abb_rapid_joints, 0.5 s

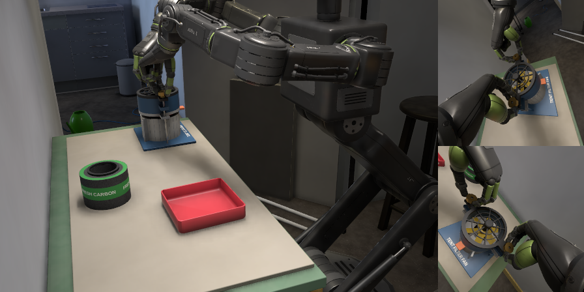R joints 127 61 -112 113 92 -61 30, 478 -232 169, -1 0 -100, 92 39 -1, 18, tips 16 31 124, 24 64 125, 6 63 124, -9 40 61, -21 40 55. L joints 100 19 -82 92 92 -64 13, 474 -72 171, 0 -1 -100, -46 89 -1, 19, tips 14 -30 124, 23 -63 125, 6 -64 125, -10 -40 61, -21 -39 55. Torso joints 333. Base. Camera 672 1103 486, -26 -89 -38, -95 30 -4
T_ROB_R: MoveAbsJ [126.6,61.5,-112.5,112.6,92.3,-60.8,29.6], vmax, fine, tool0;
T_ROB_R: g_MoveTo 17.7;
T_ROB_R: Set_thumb [15.7,30.6,123.7];
T_ROB_R: Set_index [24.0,63.5,124.8];
T_ROB_R: Set_middle [6.1,63.1,124.0];
T_ROB_R: Set_ring [-9.3,39.9,60.7];
T_ROB_R: Set_little [-20.6,39.7,55.0];
T_ROB_L: MoveAbsJ [100.4,18.7,-82.2,91.6,92.2,-64.0,13.4], vmax, fine, tool0;
T_ROB_L: g_MoveTo 18.6;
T_ROB_L: Set_thumb [14.4,-29.9,123.6];
T_ROB_L: Set_index [23.3,-62.6,124.7];
T_ROB_L: Set_middle [6.3,-64.3,124.8];
T_ROB_L: Set_ring [-9.8,-40.1,60.8];
T_ROB_L: Set_little [-20.8,-39.3,55.0];
Set_torso [332.6];
Set_base [0.0,0.0,0.0];

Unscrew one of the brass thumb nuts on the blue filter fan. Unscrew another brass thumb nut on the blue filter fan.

T_ROB_R: MoveAbsJ [111.3,57.0,-99.2,89.9,127.9,-72.9,-46.4], vmax, fine, tool0;
T_ROB_R: g_MoveTo 2.6;
T_ROB_R: Set_thumb [16.6,49.0,117.2];
T_ROB_R: Set_index [22.5,54.9,122.0];
T_ROB_R: Set_middle [6.2,55.8,120.6];
T_ROB_R: Set_ring [-9.9,40.8,57.0];
T_ROB_R: Set_little [-21.0,40.7,51.6];
T_ROB_L: MoveAbsJ [108.9,9.9,-89.5,97.0,72.9,-84.3,80.8], vmax, fine, tool0;
T_ROB_L: g_MoveTo 3.1;
T_ROB_L: Set_thumb [17.4,-47.7,117.6];
T_ROB_L: Set_index [22.2,-53.7,121.5];
T_ROB_L: Set_middle [5.3,-53.2,120.6];
T_ROB_L: Set_ring [-9.8,-41.0,56.9];
T_ROB_L: Set_little [-21.1,-40.3,52.3];
Set_torso [334.5];
